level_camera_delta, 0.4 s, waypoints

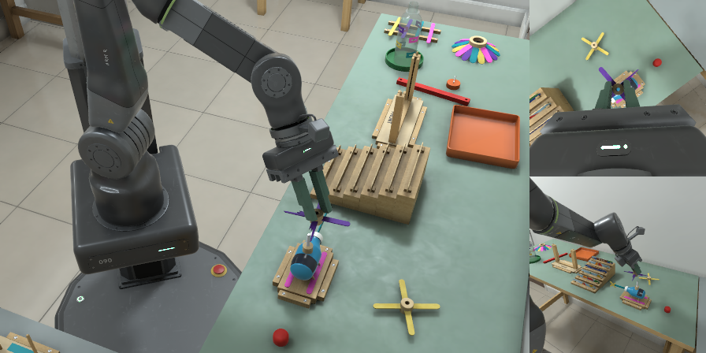R 85 724 701, 31 85 -43, -81 0 -59, 21. Camera 1685, 0 68 73, 100 0 0

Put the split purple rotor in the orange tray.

R607487594502475502495
